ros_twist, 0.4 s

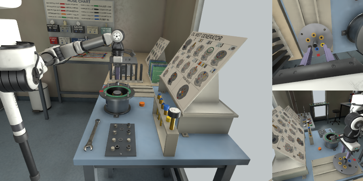R 623 275 949, -1 0 -100, -19 -98 0, 38. Camera 485 -579 1237, 26 88 -40, 96 -26 5

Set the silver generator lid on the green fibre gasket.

twist: {linear: {x: 0.002, y: 0.020, z: -0.029}, angular: {x: 0.00, y: 0.00, z: 0.54}}
gripper: {position: 0.038}
